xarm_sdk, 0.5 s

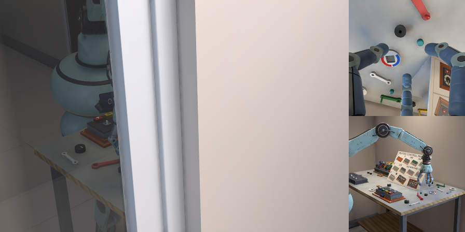R 534 -295 87, -2 1 -100, 2 100 1, 65, tips 0 -41 147, 35 20 147, -35 20 147. Base. Camera 1752 -1160 905, -68 58 -44, 66 75 -4
arm.set_servo_cartesian([534.0, -294.9, 86.8, 179.5, -0.9, 178.8])
arm.set_gripper_position(390)
arm.move_thumb(0.0, -40.8, 147.0)
arm.move_index(35.2, 20.1, 147.1)
arm.move_middle(-35.0, 20.2, 146.6)
base.move(0.0, 0.0, 0.0)

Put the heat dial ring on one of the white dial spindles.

arm.set_servo_cartesian([595.5, -309.4, 62.4, 179.8, -0.5, 179.3])
arm.move_thumb(0.0, -40.9, 147.0)
arm.move_index(35.3, 20.0, 147.1)
arm.move_middle(-34.7, 20.6, 146.6)
base.move(0.1, 0.2, 0.0)
